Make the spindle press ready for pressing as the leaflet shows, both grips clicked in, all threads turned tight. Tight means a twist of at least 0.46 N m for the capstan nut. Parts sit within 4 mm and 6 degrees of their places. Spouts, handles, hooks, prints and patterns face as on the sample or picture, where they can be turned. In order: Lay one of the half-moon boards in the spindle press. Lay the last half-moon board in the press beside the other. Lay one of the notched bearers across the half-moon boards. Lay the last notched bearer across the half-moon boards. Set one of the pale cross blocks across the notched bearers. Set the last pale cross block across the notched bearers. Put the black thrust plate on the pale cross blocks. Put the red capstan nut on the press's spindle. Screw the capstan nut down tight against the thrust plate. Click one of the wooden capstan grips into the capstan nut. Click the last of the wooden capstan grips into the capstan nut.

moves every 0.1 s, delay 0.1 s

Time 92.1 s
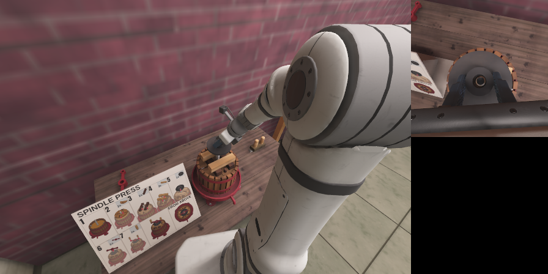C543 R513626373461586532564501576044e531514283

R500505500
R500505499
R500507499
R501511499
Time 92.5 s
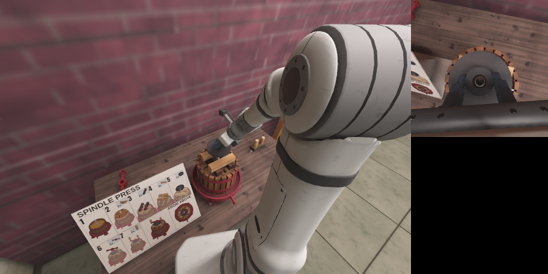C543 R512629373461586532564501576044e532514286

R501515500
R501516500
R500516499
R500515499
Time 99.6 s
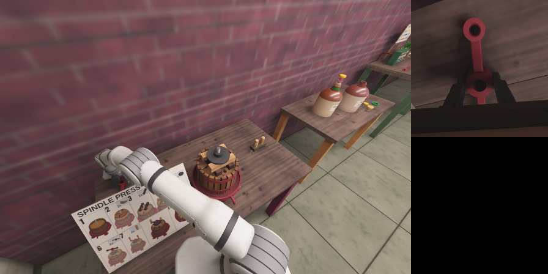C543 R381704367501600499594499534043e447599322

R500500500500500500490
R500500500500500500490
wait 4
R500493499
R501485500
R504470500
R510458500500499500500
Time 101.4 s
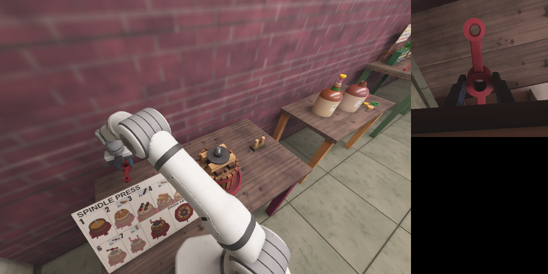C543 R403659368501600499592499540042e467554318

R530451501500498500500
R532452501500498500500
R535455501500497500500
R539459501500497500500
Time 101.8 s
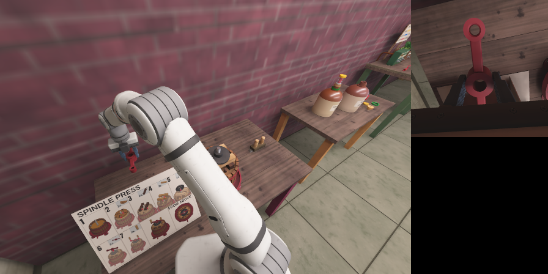C543 R417639368501600499590499543042e479540313

R543464502500497499500
R547469502
R550475502500498500500
R553481502500497500500
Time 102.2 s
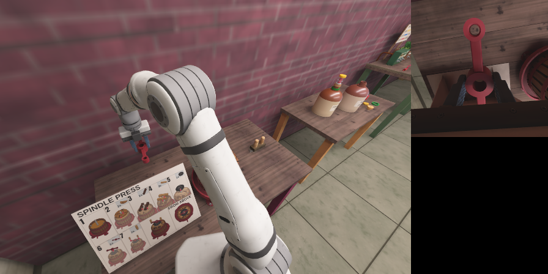C543 R433628369501600499589499546042e494529307

R554487502500497500500
R555492502500498499500
R556496502500498499500
R556498502500497500500
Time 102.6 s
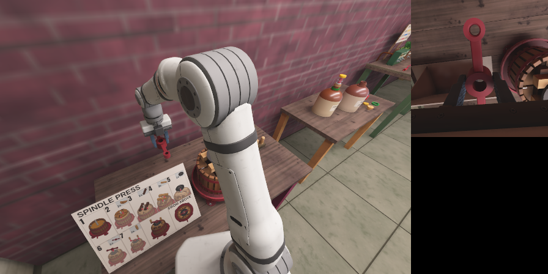C543 R459623370501600499587500550042e507522302

R555498502
R555498502500498499500
R555498502500498499500
R556498502500497500500
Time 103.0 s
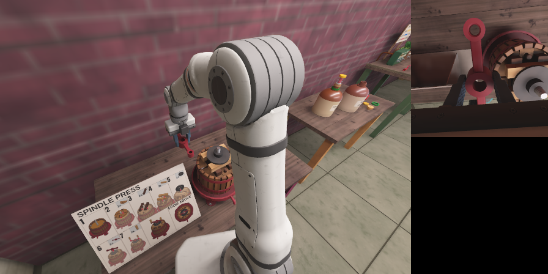C543 R483623371501600499585500553042e517518298

R556498503
R555498503500498499500
R551499502500498499500
R545500502500498499500
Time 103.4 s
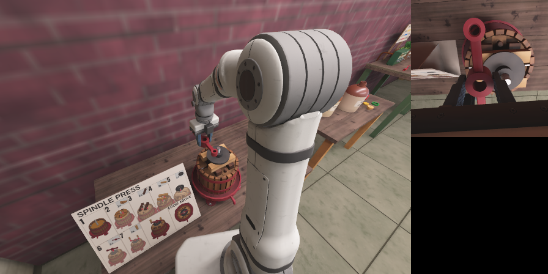C543 R503623372500600499583500556042e524517294

R530505501
R514508501
R504506501
hold
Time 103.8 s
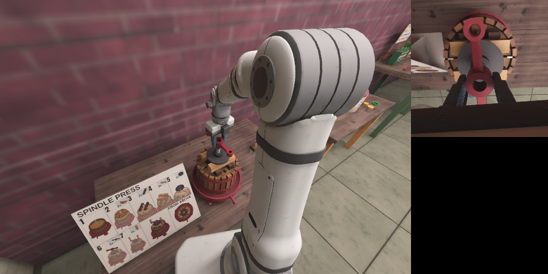C543 R514626372501600499582500557042e526517295

hold
hold
hold
R500503500
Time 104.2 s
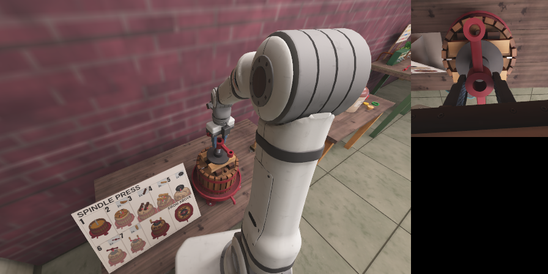C543 R514626372501600499582500557042e526517295

R500506499
R500507500
R500505500
R500505499
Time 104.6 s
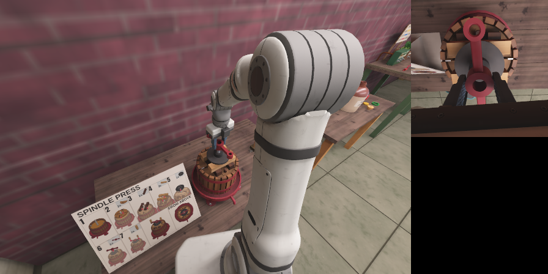C543 R514629372501600499582500557042e526517297

R500504499
R500504500
R500504500500503500500
R500504500500519500500
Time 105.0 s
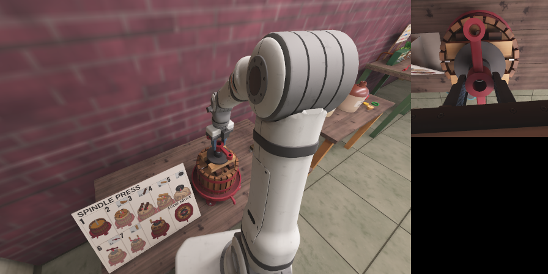C543 R514631373501600499583500555042e526518298

R500504500500537500500
R500504500500545500500
R500504500500547500500
R500504500500548500500
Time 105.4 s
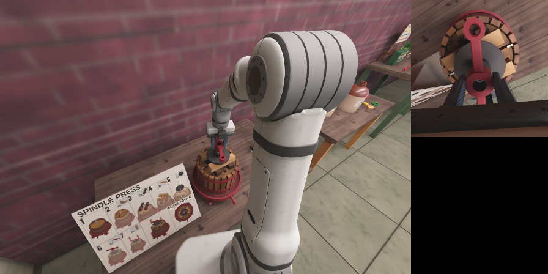C543 R514631372501600498599499490042e526518299

R500504500500548500500
R500504500500548500500
R499504500500544500500
R499504500500528500500
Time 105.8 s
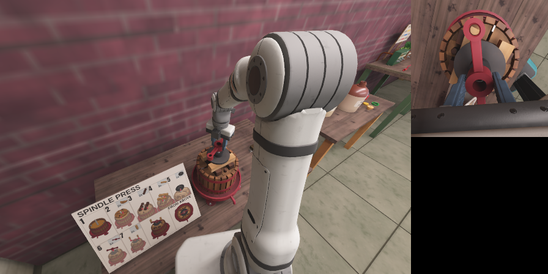C543 R514631372501600498573498432042e525518299

hold
R499504500
R499504500500501500500
hold
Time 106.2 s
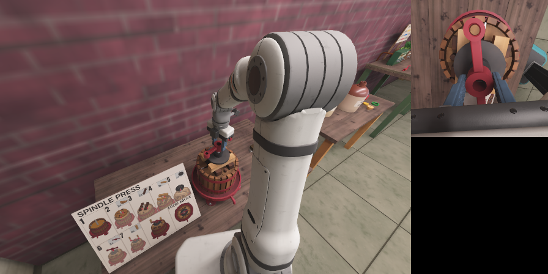C543 R514631372501600498570498429042e525518299

hold
R499503500500500500510
R499500500
hold
hold
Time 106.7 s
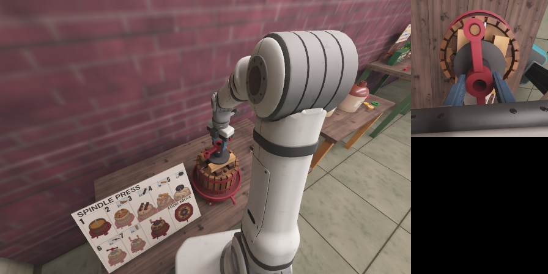C543 R514631372501600498570498429052e526518298

hold
hold
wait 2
R501490500
R501482500
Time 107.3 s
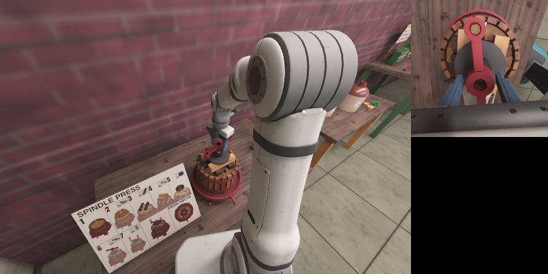C543 R514630372501600498570498429052e526517297

R500479500
R498481502
R493487507
R487494512500500500460
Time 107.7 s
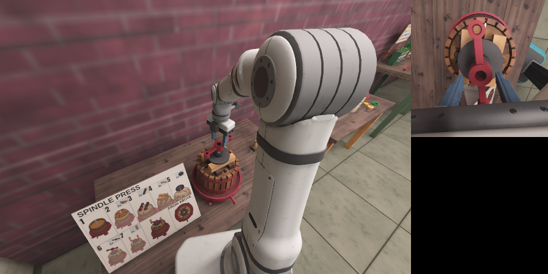C543 R512622374501600499570499429052e526517295

R483500517500500500460
R483502519500500500460
R489505517500500500460
R496508515
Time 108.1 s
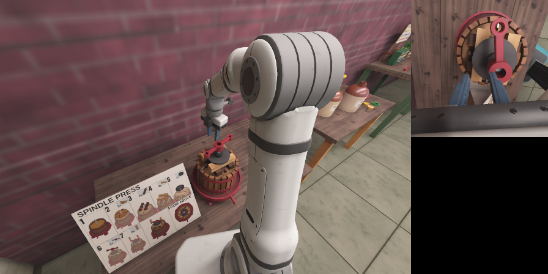C543 R506623381501600498570498429018e523519302

R504514512
R511518509
R517516506
R523513504
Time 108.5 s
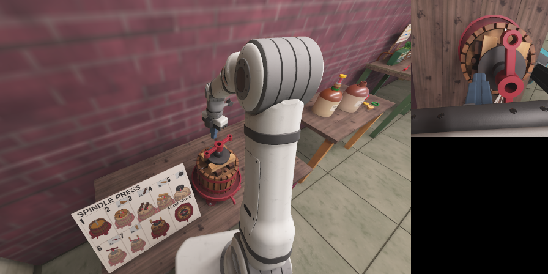C543 R510629385501600498570498429000e524521307

R529508498
R534504489
R532501475
R526500464
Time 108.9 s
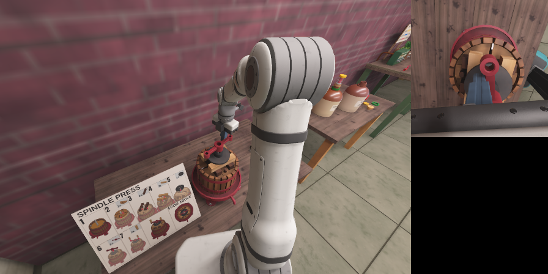C543 R523632380500600498570499429000e528520304

R512500456
R495500455
R477500461
R464501472
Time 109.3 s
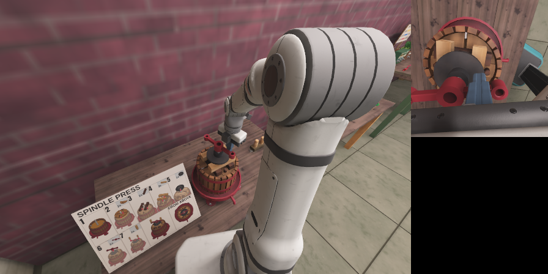C543 R522632363500600499570499429000e529515290

R457501489
R455501505
R461501523
R471500535
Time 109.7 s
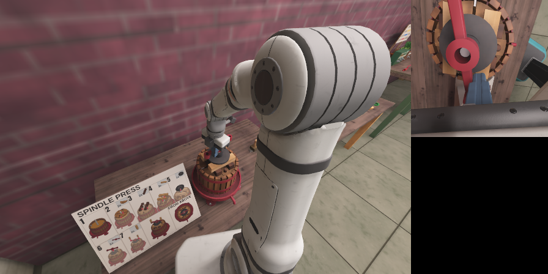C543 R505632364501600499570498429000e524516293

R488500543
R504501545
R522501539
R535501529
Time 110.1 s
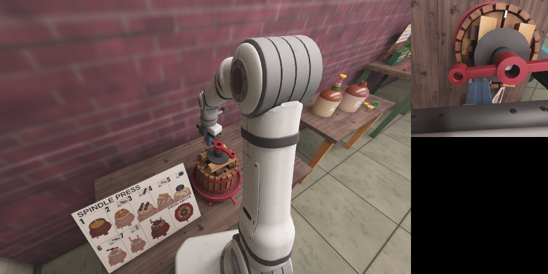C543 R507633382501600498570498429000e522521307

R544500513
R546500496
R539500478
R529500465
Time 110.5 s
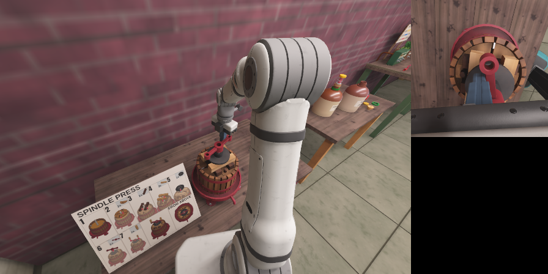C543 R523633381500600498570499429000e528520305

R513500457
R497501454
R479501460
R466500470
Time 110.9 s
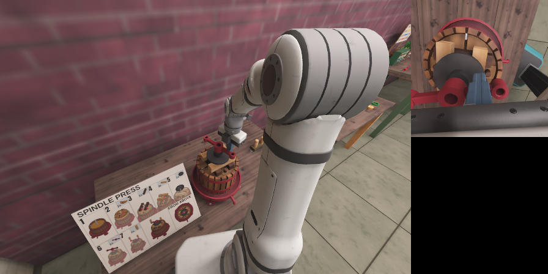C543 R521633362501600499570499429000e528516291

R457500487
R455501503
R460501521
R470501534
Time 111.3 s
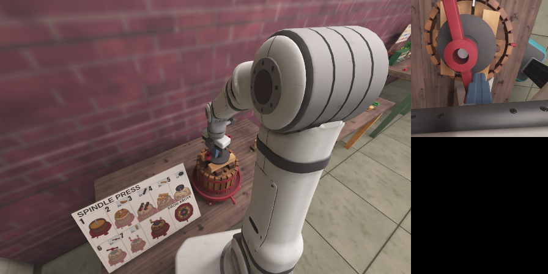C543 R504633365501600499570498429000e524516294

R486501543
R499501543
R504500528
R502500510
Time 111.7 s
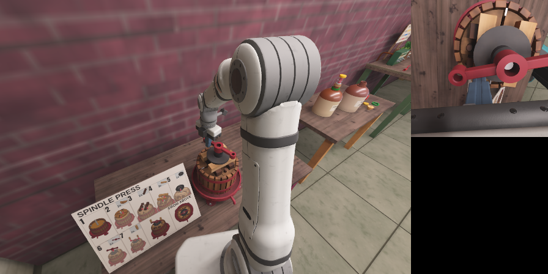C543 R502634379501600498570498429000e521521305

R501499500
hold
R503500502
R516500512
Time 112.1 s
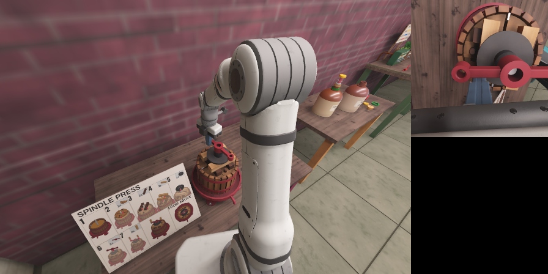C543 R503634379501600498570498429000e521521306

R531500520
R544501514
R546501499
R540500480
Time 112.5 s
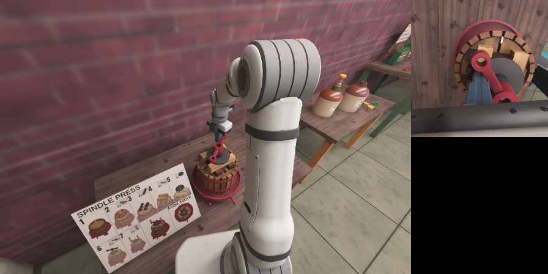C543 R518634384500600498570499429000e526522308

R531500466
R515500457
R499500454
R481500460
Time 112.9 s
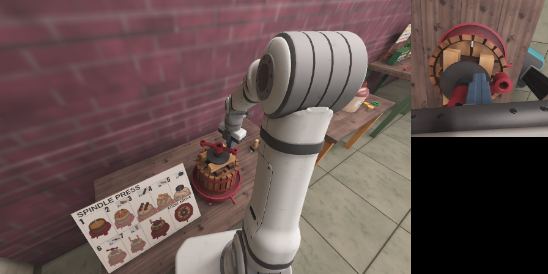C543 R526634368500600499570499429000e529517296

R467501469
R458501485
R455501501
R459501519
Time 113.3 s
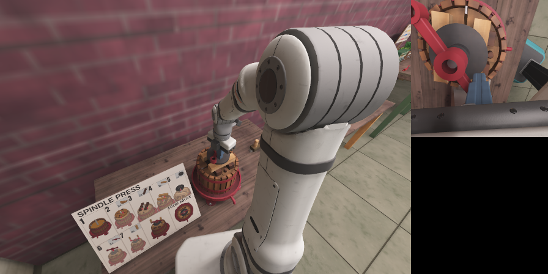C543 R510634361501600499570498429000e525516292

R468501532
R484500542
R500500546
R519501541
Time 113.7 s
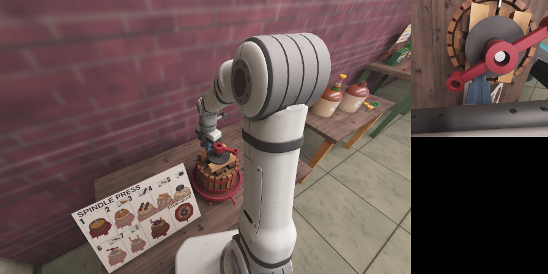C543 R502635376501600498570498429000e521520305

R532501532
R542501516
R546500500
R541500482
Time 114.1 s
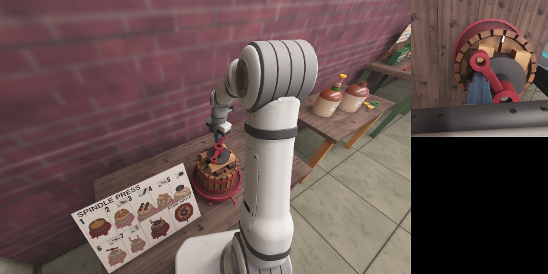C543 R518635384500600498570499429000e526522309

R532500468
R517500458
R501500454
R482501458
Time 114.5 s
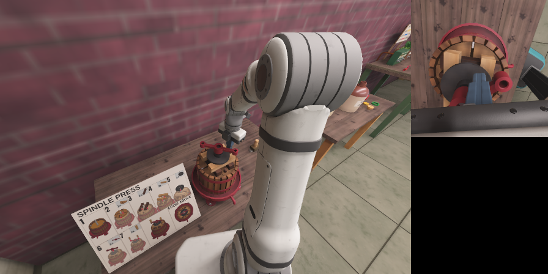C543 R526635368500600499570499429000e529517297

R468501467
R459501483
R455500499
R459501517
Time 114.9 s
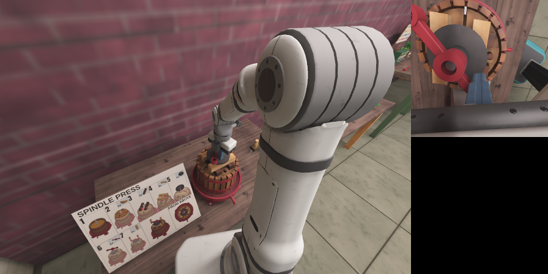C543 R510636360501600499570498429000e525516292

R467501531
R482501541
R498501545
R517500542
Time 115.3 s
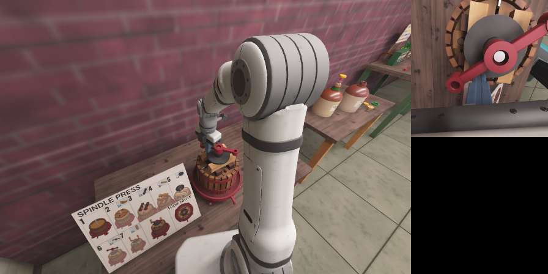C543 R502636376501600498570498429000e521520305

R530500534
R535500521
R533500507
R525500499
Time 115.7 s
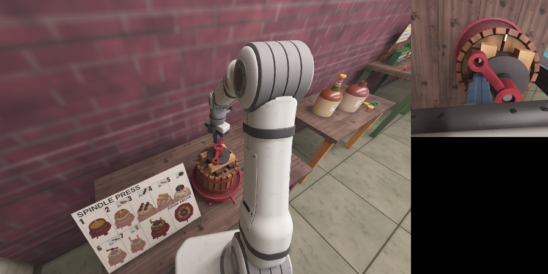C543 R515636385500600498570498429000e525523311

R518500496
R511500496
R507500496
R504500498
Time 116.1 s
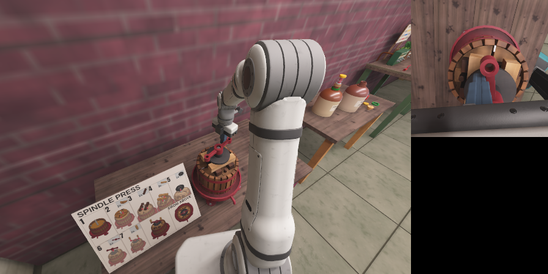C543 R520636384500600499570499429000e527522310

hold
hold
hold
R503500497
R506500495
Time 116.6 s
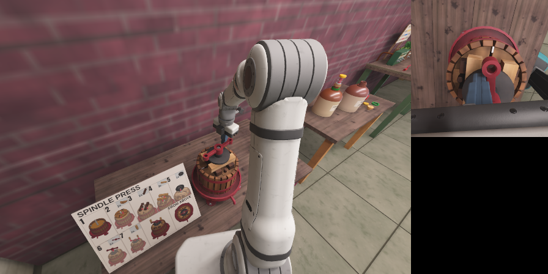C543 R521636384500600498570499429000e527522310

R508500493
R507500493
R505500496
R502499499
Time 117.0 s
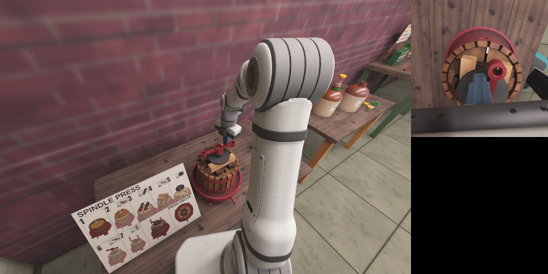C543 R524637381500600498570499429000e528521308

hold
hold
hold
R503500496
R505500493
